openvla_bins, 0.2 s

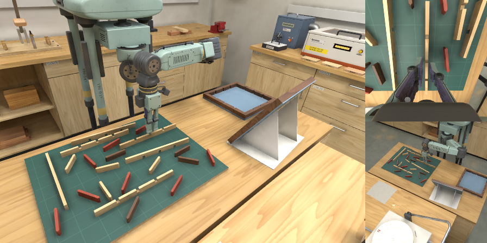R -125 16 845, -4 83 55, -61 -46 64, 16. Base. Camera 548, 4 -84 -55

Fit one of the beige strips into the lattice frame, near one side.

126 138 134 128 128 128 33 128 128 128
